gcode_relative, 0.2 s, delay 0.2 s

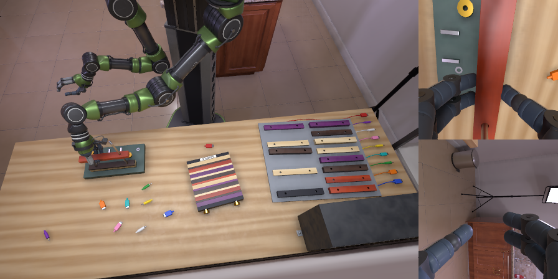R 359 -552 967, 62 -74 -26, 17 -20 97, 34, tips 0 -26 146, 12 25 146, -12 25 146. L 645 -155 1008, 0 0 -100, 91 42 0, 22, tips 0 20 145, 12 -19 146, -12 -19 146. Base. Camera 878 431 1923, -45 -15 -88, -32 95 0

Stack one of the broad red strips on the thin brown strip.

T1 G91 G1 X0.0 Y0.0 Z0.0 A0.0 B0.0 C0.0 S34.0
T2 G91 G1 X0.2 Y0.1 Z-19.0 A0.0 B0.0 C0.0 S7.0
